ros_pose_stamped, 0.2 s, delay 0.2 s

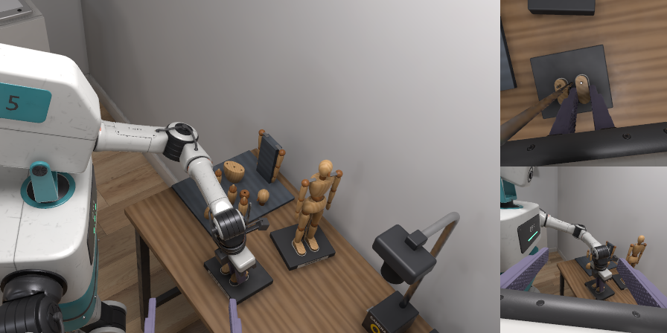R 335 -264 444, 6 98 -21, 100 -6 -3, 128. L 487 40 53, 18 9 -98, 46 -89 0, 22. Base. Camera 270 -758 1346, 17 67 -73, 99 -13 11
right_pose: {position: {x: 0.3348, y: -0.2642, z: 0.4436}, orientation: {x: -0.573, y: -0.525, z: -0.451, w: 0.438}}
right_gripper: {position: 0.1280}
left_pose: {position: {x: 0.4872, y: 0.0399, z: 0.0525}, orientation: {x: -0.967, y: -0.234, z: -0.098, w: 0.022}}
left_gripper: {position: 0.0220}
base: {forward: 0.0000, left: 0.0000, turn_left: 0.000}

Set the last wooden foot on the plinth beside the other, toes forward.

right_pose: {position: {x: 0.3348, y: -0.2643, z: 0.4436}, orientation: {x: -0.573, y: -0.525, z: -0.451, w: 0.438}}
left_pose: {position: {x: 0.4861, y: 0.0391, z: 0.0419}, orientation: {x: -0.966, y: -0.234, z: -0.107, w: 0.025}}
left_gripper: {position: 0.0127}
